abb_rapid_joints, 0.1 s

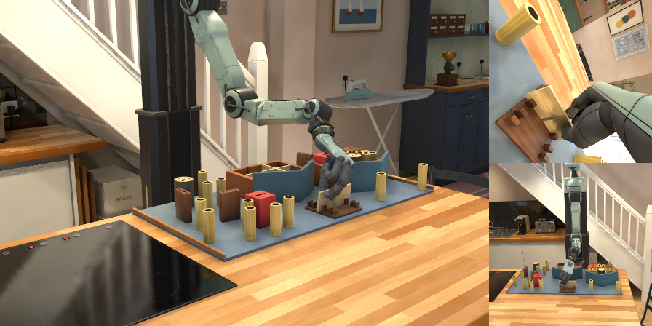R joints 2 26 72 -28 -58 -4, 760 -120 1001, 1 -50 -87, 100 -3 3, 2, tips 19 43 149, 31 64 150, 8 64 150, -13 48 74. Torso joints 831. Base. Camera 1713 -1405 1494, -69 68 -25, 71 71 0
MoveAbsJ [1.9,26.0,71.8,-27.9,-58.3,-3.7], vmax, fine, tool0;
g_MoveTo 2.3;
Set_thumb [19.4,42.8,148.9];
Set_index [31.4,63.9,149.9];
Set_middle [7.9,64.4,150.4];
Set_ring [-13.4,48.5,73.7];
Set_torso [831.1];
Set_base [0.0,0.0,0.0];

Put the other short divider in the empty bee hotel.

MoveAbsJ [1.9,26.0,73.4,-27.5,-59.7,-4.5], vmax, fine, tool0;
g_MoveTo 0.0;
Set_thumb [19.7,49.8,147.0];
Set_index [30.7,60.7,148.8];
Set_middle [7.6,60.8,148.5];
Set_ring [-13.4,49.0,72.6];
Set_base [0.1,0.0,0.0];
